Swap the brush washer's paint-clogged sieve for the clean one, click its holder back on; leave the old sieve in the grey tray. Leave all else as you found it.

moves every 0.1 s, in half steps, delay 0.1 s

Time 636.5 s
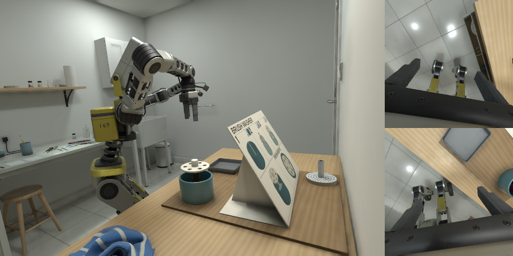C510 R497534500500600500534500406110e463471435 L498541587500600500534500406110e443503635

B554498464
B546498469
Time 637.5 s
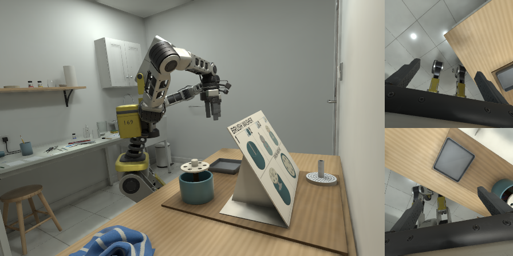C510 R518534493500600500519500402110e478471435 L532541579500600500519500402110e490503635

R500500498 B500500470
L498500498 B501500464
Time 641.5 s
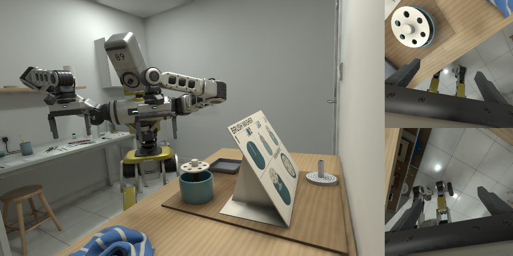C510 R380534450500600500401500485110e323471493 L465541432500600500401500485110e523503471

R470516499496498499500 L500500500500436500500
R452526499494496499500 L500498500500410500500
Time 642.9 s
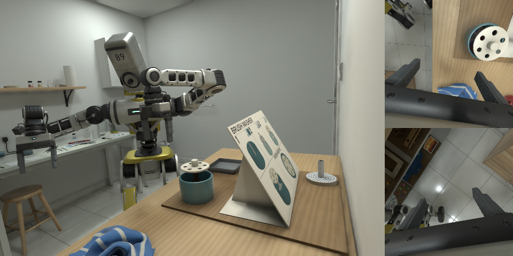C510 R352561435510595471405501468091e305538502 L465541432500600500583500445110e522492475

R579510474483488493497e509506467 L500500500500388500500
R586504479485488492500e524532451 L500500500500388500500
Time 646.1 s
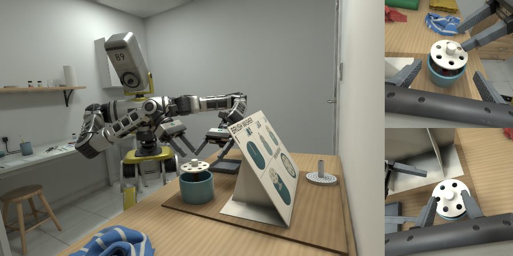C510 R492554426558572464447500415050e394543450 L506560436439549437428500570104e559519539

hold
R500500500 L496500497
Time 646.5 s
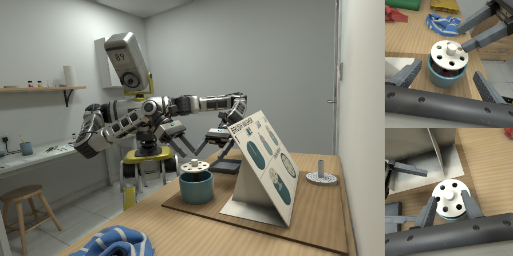C510 R492554426559572464448500415050e394543450 L506560436440549437428500569104e559519538

R511522496e500494498 L474530474
R513526494e499488496 L469536467
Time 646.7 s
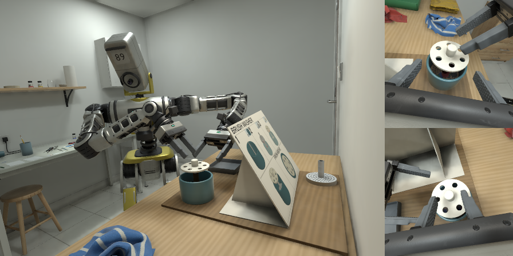C510 R493555426559572464448500415047e394544450 L504562434439549437428500569104e560518535

R511526492 L467536466
R511524494500500500495 L470534471500502500500
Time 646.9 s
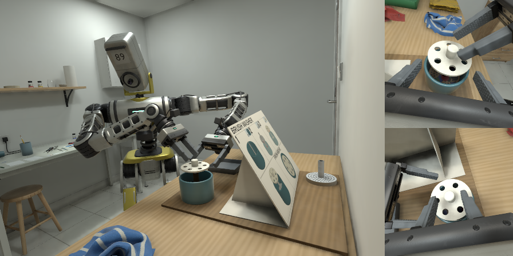C510 R494558425559572464448500415047e394542449 L501566430439549437428500569104e559517529

R509516495 L483530481
R507510497 L495530493
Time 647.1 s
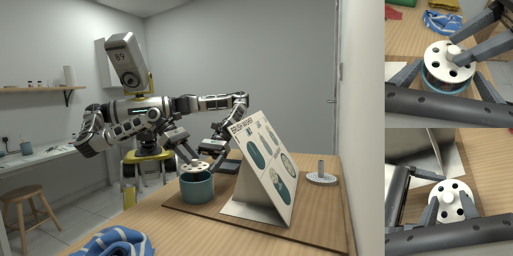C510 R495560424559572464448500415042e394543450 L497570427439549438429500570104e559518523

R504506499 L500524500
L500528502
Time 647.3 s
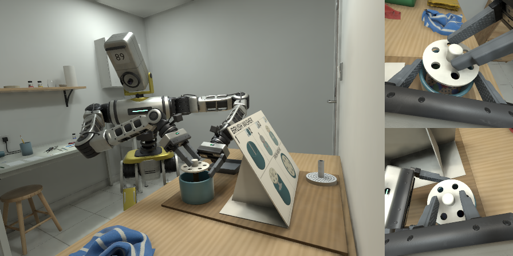C510 R496561424559572464448500415042e395543450 L497571426439548437428500570104e559519521

R503504496
R502504498500500500460 L503528505
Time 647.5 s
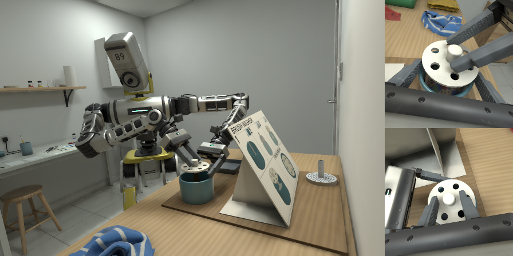C510 R496562424559572464448500415042e395543450 L496571426438546437428500570104e558519521

R500502498500500500460
R500500498500500500467
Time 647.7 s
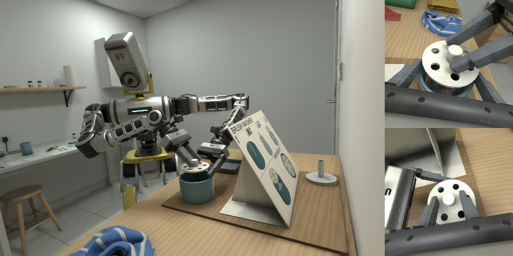C510 R496562424559572464448500415033e395543450 L496571426438546436428500570104e558520521

hold
R502498500
R502480500
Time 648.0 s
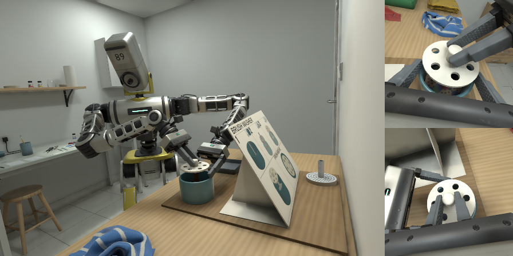C510 R496562424559572463448500415023e395544450 L496571426438546436428500570104e559520522

R502458500
R502432500
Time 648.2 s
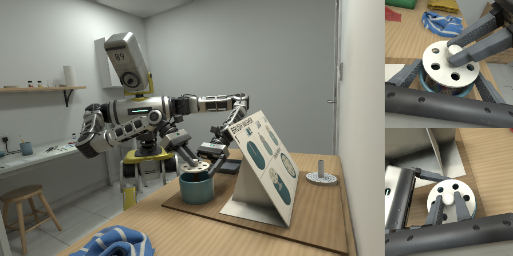C510 R496562424559573464447500415023e395543450 L496571426438546436428500570104e559520522

R502414500 L501526508
R498444498 L501506504
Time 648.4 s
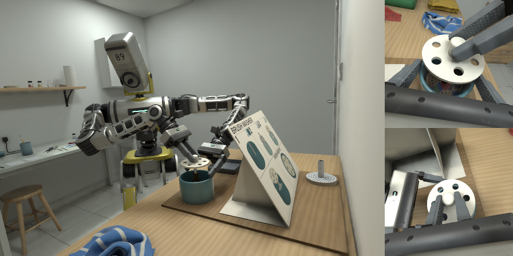C510 R497555424559572464448500415023e396539449 L496571426438546436428500570104e559520522

R492454497 L504486503505500495485
R465464503e479490491 L504476503509504491500
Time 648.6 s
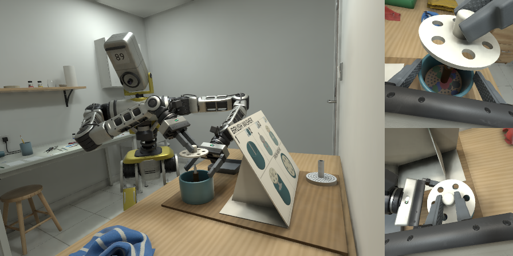C510 R496548424559572464448500415023e397535448 L496571426438547437429500570104e559519522

R432474510e449508488 L503478505512508486477
R407484512e425516488 L506486503517510480500
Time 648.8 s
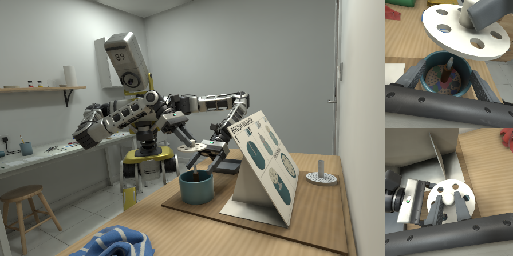C510 R494544425559572464448500415023e395534447 L497568426439550439429500571089e559517522

R397488514e414514491 L510488504520512479481
R395490514e412514496 L510492504520514477500
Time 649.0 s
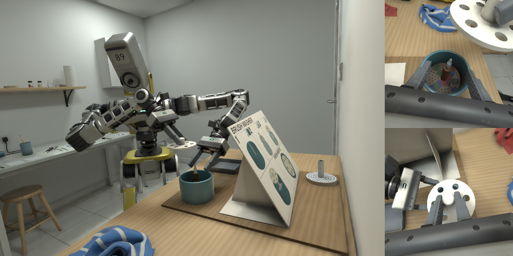C510 R484542426560572464448500415023e387536446 L497567427440558445432500573069e558513520

R403494513 L508500503520512477492
R428498509 L502504500515510482500
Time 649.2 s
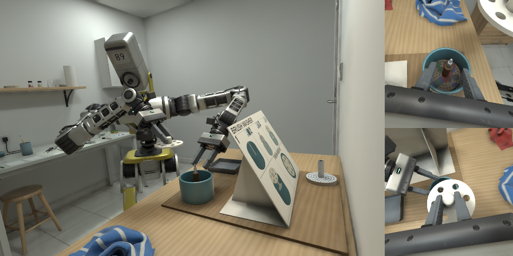C510 R472541427560572463448500415023e377537445 L498566427443567452436500577050e557510517

R452504507 L500508500510506487500
R477504503
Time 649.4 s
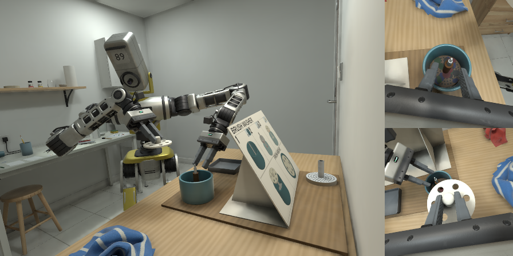C510 R464540428560572463448500415023e370538446 L499566427446573458439500579042e556507514

L500502500500502498500
hold
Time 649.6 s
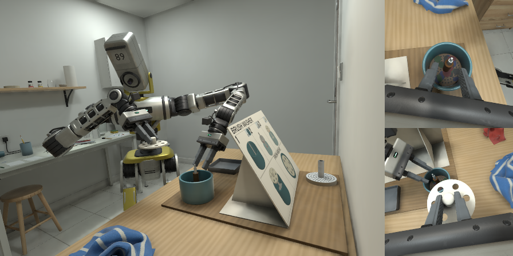C510 R461540429559572464448500415023e367539446 L499567427448576461440500580042e556506513

hold
L489518492500500500497
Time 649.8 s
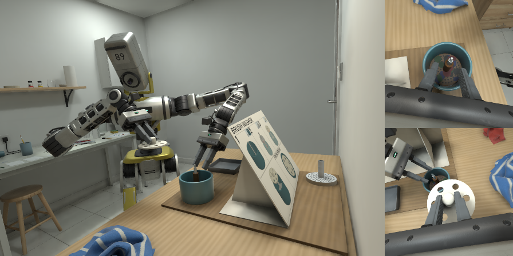C510 R461541429559572464448500415023e367539446 L499567427448576461440500580042e556506513

L480534487502500500494
L478540484
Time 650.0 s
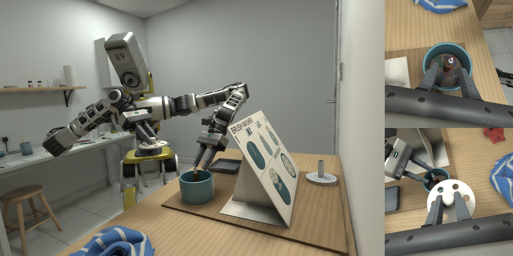C510 R461540429559572464448500415023e367539446 L498568427448576461440500580041e555506511

L482534485500498500496
L487524490
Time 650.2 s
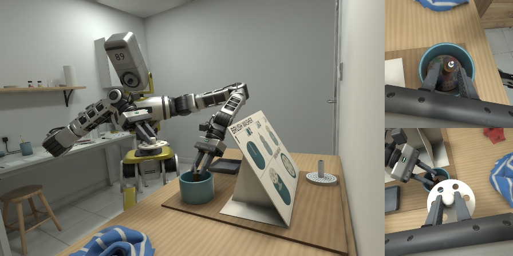C510 R461541429559572464448500415023e367539446 L495573425448576462440499580036e554507508

L491514493
hold
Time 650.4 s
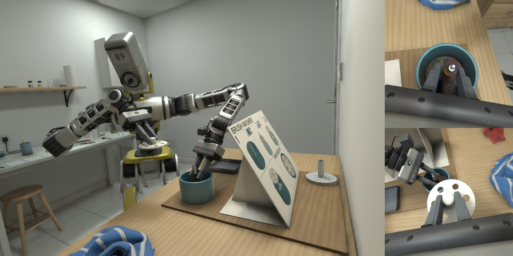C510 R461541429559572464448500415023e367539446 L494575424448576461440500580032e553507505

L498502500
L500500500500500500468
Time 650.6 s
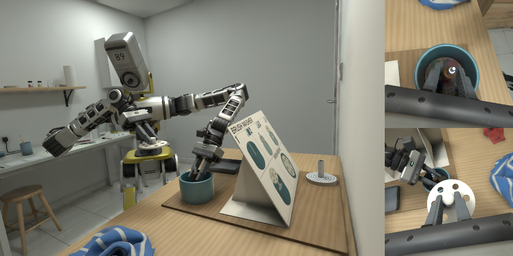C510 R461541429559572464448500415023e367539446 L493576423448576461440500580032e553507504

hold
hold
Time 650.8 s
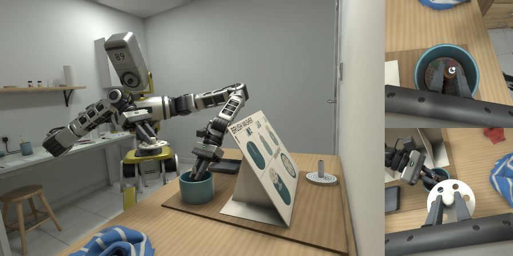C510 R461541429559572464448500415023e367539446 L493576423448576461440500580018e553507504

hold
L500496500
L500480500
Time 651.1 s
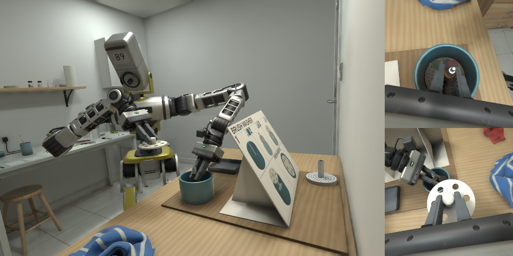C510 R461541429559572464448500415023e367539446 L493576423448576461440500580018e553507504

L500456500
L500430500
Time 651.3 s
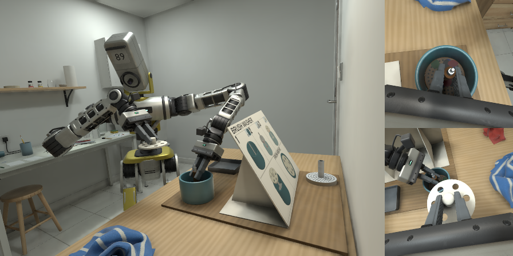C510 R461541429559572464448500415023e367539446 L493574423448576461440500580018e553507505

L500410500
L500402500
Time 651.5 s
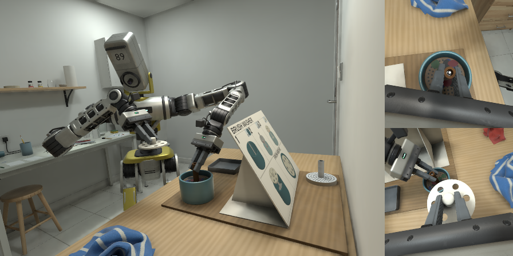C510 R461541429559572464448500415023e367539446 L493565423448576461440500580018e553505506

L500408502
L506428511
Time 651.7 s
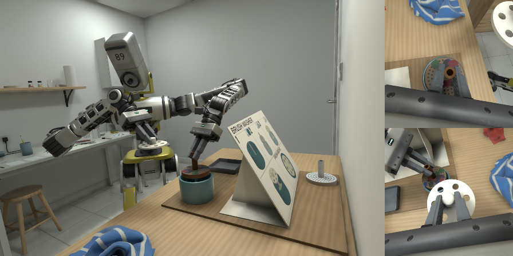C510 R461541429559572464448500415023e367539446 L493555423448576461440500580018e553502508

L517454523
L531482549
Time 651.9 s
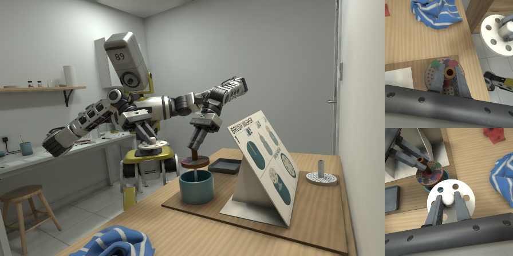C510 R461541429559572464448500415023e367539446 L494548425448576461440500580018e553500511

L545504574
L553518589500502500500
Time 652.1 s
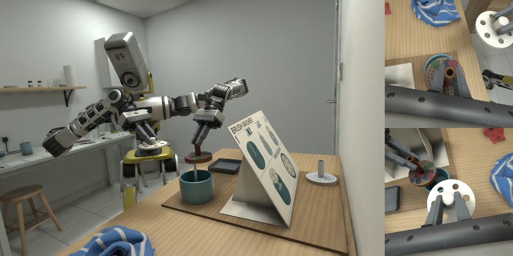C510 R461541429559572464448500415023e367539446 L498547431448576461440500580018e555501516

L554524595
L554528595
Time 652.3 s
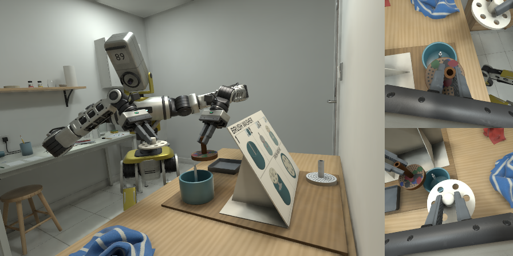C510 R461541429559572464448500415023e367539446 L504549441448576461440500580018e558507527

L552530595
L552532595
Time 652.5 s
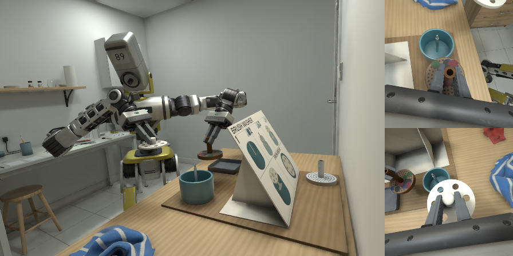C510 R461541429559572464448500415023e367539446 L510552451448576461440500580018e559516539

L552536595e467590598
L552538593e456588590
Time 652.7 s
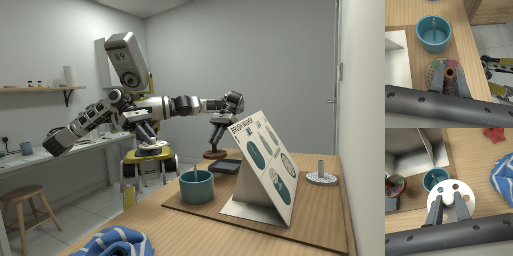C510 R461541429559572464448500415023e367539446 L516555461448576461440500580018e557525550

L550540593
L547542590
